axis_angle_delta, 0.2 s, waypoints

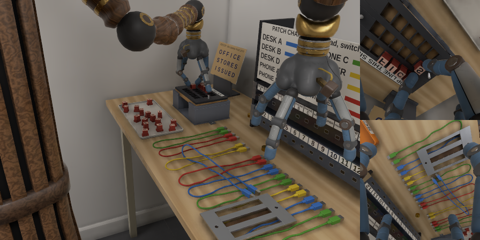R 359 -498 216, 0 0 -100, 0 100 0, 195, tips 0 -110 179, 109 0 179, 0 109 179, -109 0 179. L 673 134 117, 0 0 -100, -94 33 0, 20, tips 0 21 178, 138 0 164, 0 -19 178, -136 0 166. Camera -273 -792 550, 62 66 -42, 73 -69 0

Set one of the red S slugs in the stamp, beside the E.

right position: 0.0 0.0 0.0; rotation: -0.76 -0.65 -0.07 0.1; thumb: 0.0 0.0 0.0; middle: 0.0 0.0 0.0
left position: -0.4 -0.2 1.5; rotation: 0.26 0.72 0.64 0.5; gripper: 2.4; thumb: 0.0 0.0 0.1; index: 0.1 0.0 0.0; middle: 0.0 -0.3 0.1; ring: -0.1 0.0 0.0
